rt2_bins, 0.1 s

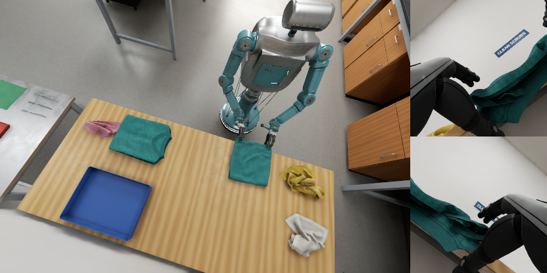R 549 -147 799, 94 -3 -35, 35 -1 94, 96, tips 15 -9 124, 21 102 125, 4 102 126. L 574 58 796, 89 -29 -35, -33 10 -94, 95, tips 15 9 124, 21 -101 126, 4 -102 126. Base. Camera 1000 -435 1887, -37 3 -93, -11 99 7

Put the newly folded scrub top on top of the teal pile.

0 128 128 128 128 128 128 1 128 128 128 128 128 128 128 128 128 128 128 128 128 128 128 2 128 128 128 128 128 128 128 128 128 128 128 128
